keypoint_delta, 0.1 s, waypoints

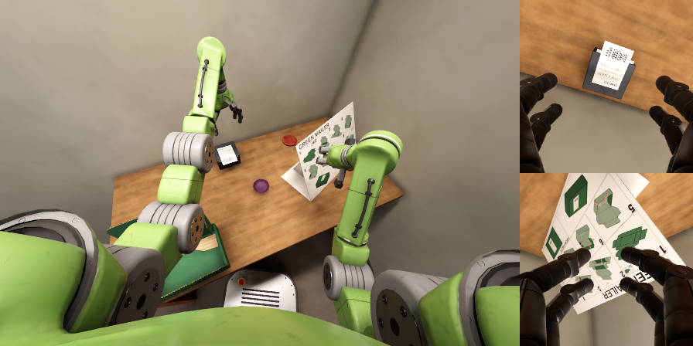R 246 483 385, 2 81 59, -97 -13 21, 29, tips 18 -23 147, 18 23 147, -18 22 147, -18 -22 147. L -140 482 569, 1 100 0, -77 0 -64, 99, tips 18 58 147, 18 -58 147, -18 -57 147, -18 57 147. Base. Camera 763, 0 83 56, 100 0 0

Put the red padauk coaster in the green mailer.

R500499500504503498495501501i500500500m500500500r500500500 L500500500497501497504500504t500500500i500500500m500500500r500500500 B546483455
